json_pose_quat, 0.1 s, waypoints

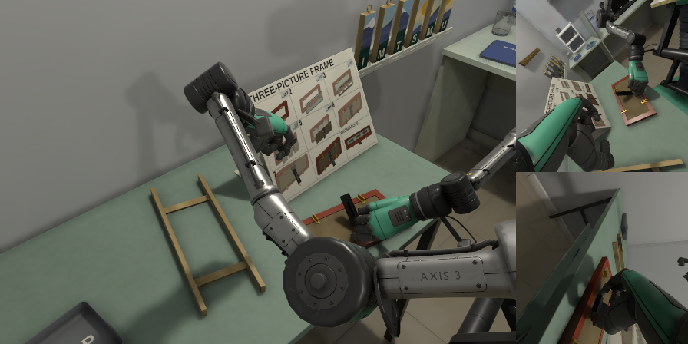R 371 -22 30, 60 -22 -77, 34 94 0, 19, tips 15 24 125, 15 72 126, 6 43 71, -10 40 64, -22 39 57. L 522 134 233, 1 0 -100, 18 98 0, 22, tips 16 -21 106, 17 -72 108, 7 -43 74, -10 -40 66, -22 -39 59. Base. Camera 134 622 743, 49 -58 -64, -76 -65 0
{"right": {"position": [0.371, -0.022, 0.030], "rotation": [0.336, 0.163, 0.926, -0.058], "gripper": 0.019, "thumb": [0.015, 0.024, 0.125], "index": [0.015, 0.072, 0.126], "middle": [0.006, 0.043, 0.071], "ring": [-0.010, 0.040, 0.064], "little": [-0.022, 0.039, 0.057]}, "left": {"position": [0.522, 0.134, 0.233], "rotation": [0.003, 0.090, 0.996, -0.001], "gripper": 0.022, "thumb": [0.016, -0.021, 0.106], "index": [0.017, -0.072, 0.108], "middle": [0.007, -0.043, 0.074], "ring": [-0.010, -0.040, 0.066], "little": [-0.022, -0.039, 0.059]}, "base": [0.000, 0.000, 0.000]}

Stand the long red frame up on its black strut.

{"right": {"rotation": [0.333, 0.163, 0.927, -0.056], "gripper": 0.002, "thumb": [0.015, 0.029, 0.124], "index": [0.015, 0.064, 0.125], "middle": [0.006, 0.044, 0.074], "ring": [-0.010, 0.040, 0.066], "little": [-0.021, 0.039, 0.060]}, "left": {"position": [0.523, 0.135, 0.233], "rotation": [0.003, 0.091, 0.996, -0.001], "middle": [0.007, -0.044, 0.073], "ring": [-0.010, -0.041, 0.066], "little": [-0.021, -0.039, 0.059]}}
